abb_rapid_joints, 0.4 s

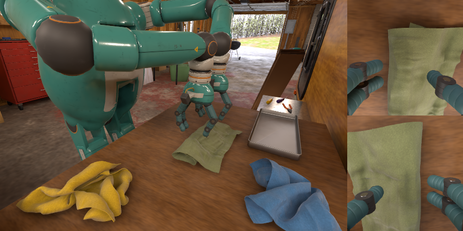R joints 77 34 -67 92 76 -90 -110, 452 -47 870, 0 0 -100, -100 -1 0, 54, tips 0 -36 146, 12 35 147, -12 35 147. L joints 101 43 -102 97 -84 63 72, 453 84 873, 1 -1 -100, 100 1 1, 54, tips 0 36 145, 12 -35 147, -12 -35 147. Torso joints 483. Base. Camera 655 -511 1138, -47 78 -41, 85 53 3
T_ROB_R: MoveAbsJ [76.7,33.9,-66.6,91.7,75.6,-90.4,-109.5], vmax, fine, tool0;
T_ROB_R: g_MoveTo 54.0;
T_ROB_R: Set_thumb [0.0,-35.8,145.9];
T_ROB_R: Set_index [11.5,35.3,146.6];
T_ROB_R: Set_middle [-11.5,35.2,146.8];
T_ROB_L: MoveAbsJ [100.8,42.6,-101.7,96.5,-83.5,62.6,72.3], vmax, fine, tool0;
T_ROB_L: g_MoveTo 54.1;
T_ROB_L: Set_thumb [0.0,36.1,145.5];
T_ROB_L: Set_index [11.5,-35.3,146.7];
T_ROB_L: Set_middle [-11.5,-34.8,146.8];
Set_torso [483.1];
Set_base [0.0,0.0,0.0];

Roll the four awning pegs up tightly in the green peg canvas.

T_ROB_R: MoveAbsJ [74.9,36.3,-70.1,103.4,63.2,-87.5,-99.8], vmax, fine, tool0;
T_ROB_R: g_MoveTo 49.0;
T_ROB_R: Set_thumb [0.0,-33.9,145.5];
T_ROB_R: Set_index [11.5,32.8,146.5];
T_ROB_R: Set_middle [-11.5,32.2,146.7];
T_ROB_L: MoveAbsJ [103.0,43.4,-107.1,107.6,-101.1,56.7,90.1], vmax, fine, tool0;
T_ROB_L: g_MoveTo 38.3;
T_ROB_L: Set_thumb [0.0,28.8,144.4];
T_ROB_L: Set_index [11.5,-29.2,146.1];
T_ROB_L: Set_middle [-11.5,-28.8,146.2];
Set_base [0.1,0.0,0.0];
